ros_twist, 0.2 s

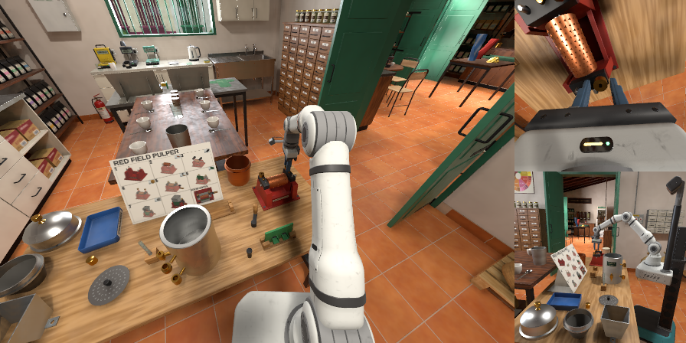R 696 16 150, 0 0 -100, 100 10 0, 36. Base. Camera 8 152 719, 75 2 -66, 2 -100 0

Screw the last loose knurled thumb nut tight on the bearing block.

twist: {linear: {x: -0.001, y: 0.001, z: 0.004}, angular: {x: 0.00, y: 0.00, z: 2.18}}
gripper: {position: 0.036}
cmd_vel: {linear: {x: 0.000, y: 0.000}, angular: {z: 0.00}}
